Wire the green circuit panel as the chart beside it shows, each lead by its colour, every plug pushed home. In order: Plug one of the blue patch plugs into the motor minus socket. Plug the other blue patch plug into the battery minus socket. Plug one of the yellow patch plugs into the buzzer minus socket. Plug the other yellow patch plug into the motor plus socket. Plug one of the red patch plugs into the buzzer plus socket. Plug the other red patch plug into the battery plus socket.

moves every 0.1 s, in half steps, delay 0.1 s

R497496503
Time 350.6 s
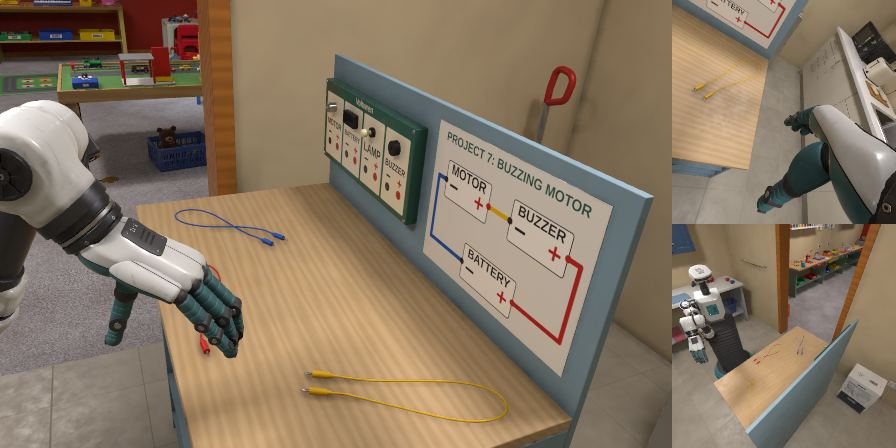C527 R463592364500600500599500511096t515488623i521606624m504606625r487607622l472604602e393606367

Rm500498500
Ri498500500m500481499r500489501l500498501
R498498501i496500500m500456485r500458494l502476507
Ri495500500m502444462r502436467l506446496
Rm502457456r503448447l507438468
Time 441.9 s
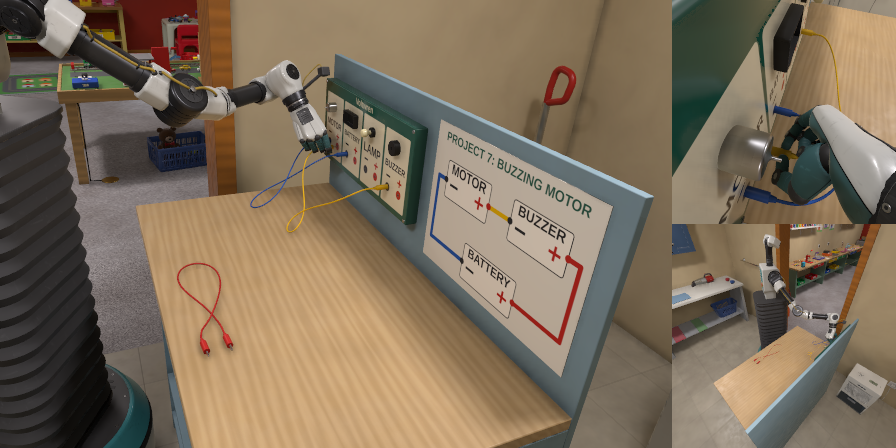C527 R499625607538586533533521408001t518534606i519556608m507545563r490543556l478542551e414581558

hold
Rt502505498i501495497
Rt502506498i501494497
Rt502507497i501493496
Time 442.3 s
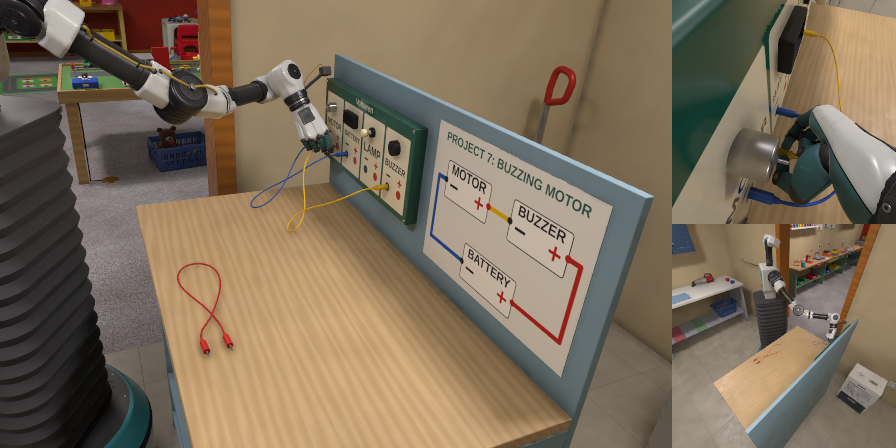C527 R500625607538586533533521408001t517535606i519556608m507545563r490543556l478542551e414581559

Rt502508497i501492496
R500496500501500497500t503514493i503487492m500500501r500500501
Rt504521487i505481486
R502496499501502496500t504523485i505479484
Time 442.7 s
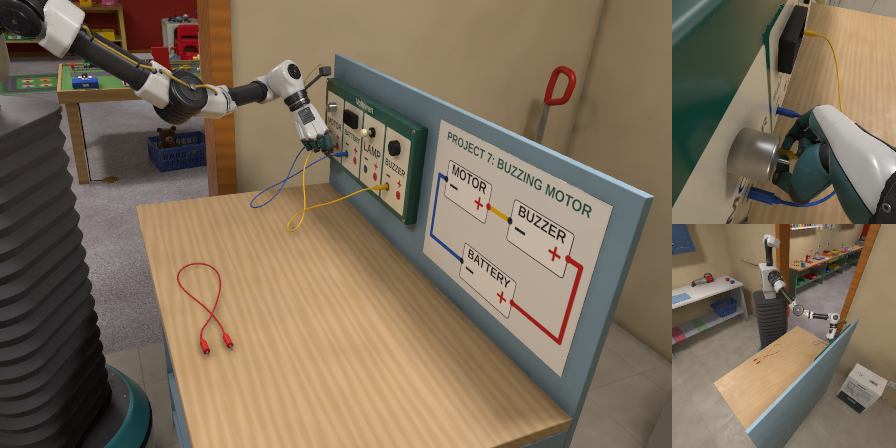C527 R500625607538586533533521408001t517535606i519556608m507545563r490543557l478542551e414581558

R502496499501502496500m500500499r500500499
R504496501502504495500
R507496502
R511496502501504497500
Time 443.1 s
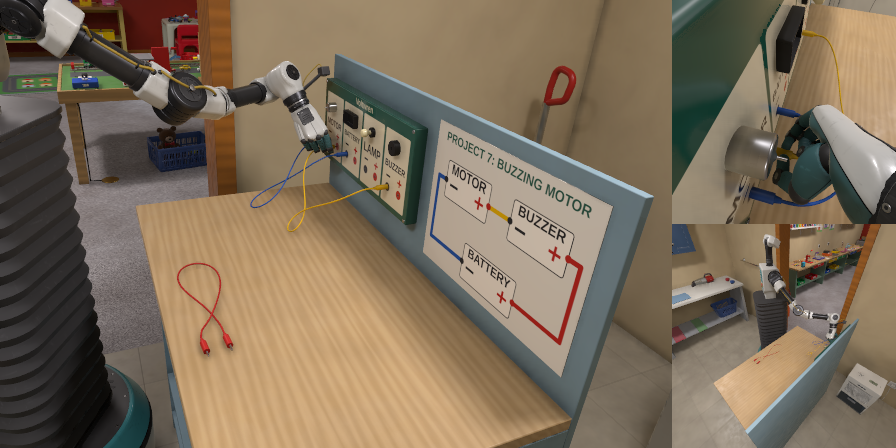C527 R500625607541585534532521408000t517535606i519556608m507545563r490543556l478542551e413581559

R511494502500506500500
R514492504500506500500
R516492505500506500500
R518494504499506498500
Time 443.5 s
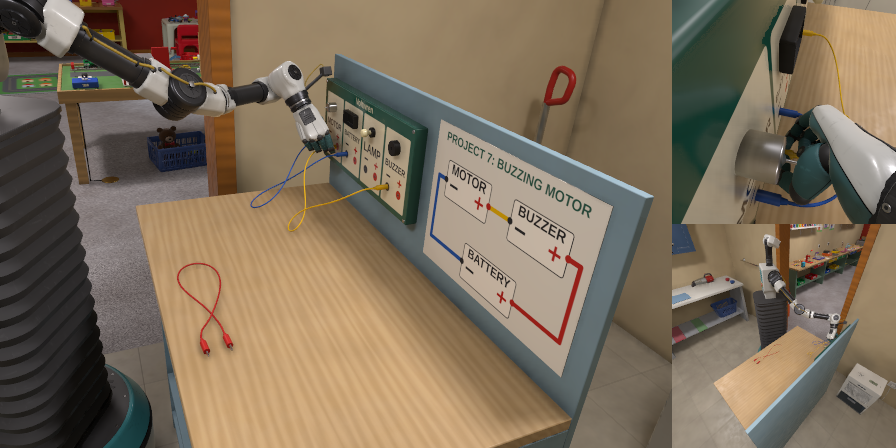C527 R501625608542585532529521407000t515536606i518556608m507545563r490543556l478542551e413579564

R516494505
R514492504501506497500
R514492504502510499500
R514492504502510499500
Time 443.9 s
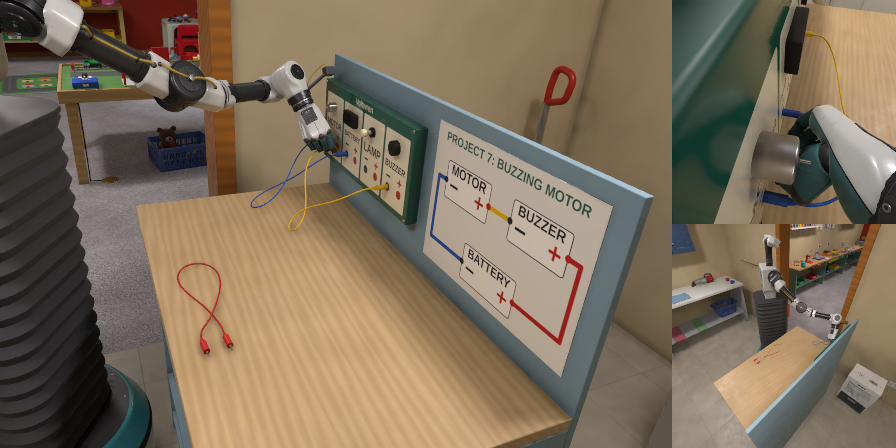C527 R503625609543585531526521406000t514536605i518557608m507545563r490543556l478542551e412575569

hold
hold
hold
R508492499t507520489i505480486m500500501
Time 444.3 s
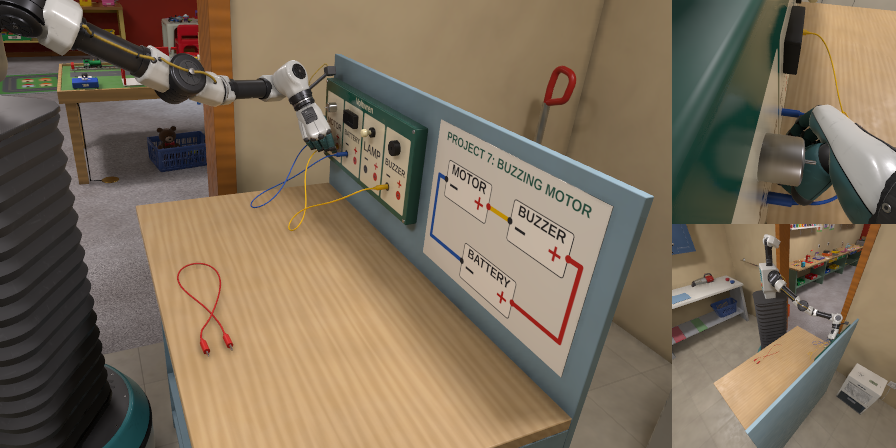C527 R503625609544585529522521405000t513536605i518557608m507545563r490543556l478542551e412574572

R506492498t506510496i502490493m500499505r500498504l501499503
R501494497t505498501i500503498m500499506r500496506l501497505
R499494498t505492503i499508499m500498508r500498505l500498504
R497496499t505491503i499509500m500500504r500500503l500499503
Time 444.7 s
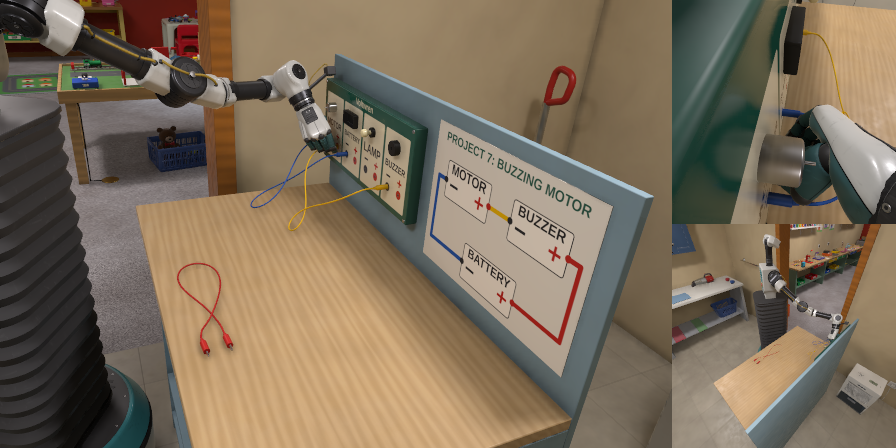C527 R504625609545584530523521405002t516534606i518559607m507543569r490540561l479539555e412575570

R492496496498500501500t503492502r500500502
R485490494t502496500i500502500m500500503r500500503l500500502
R478482491m500500504r500500503
R468474486t500500499i500499500l500500502
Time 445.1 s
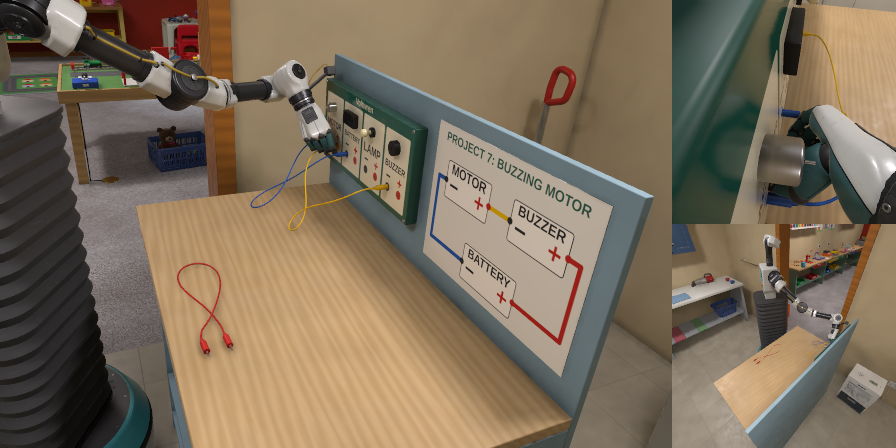C527 R502624608544585529523520405012t519527607i518565607m507543573r490540564l478539557e412577567

R460468482t499501499r500500502
R452466478
R452464478t498496500i499505500l501500501
R453466480501500502500t499496500
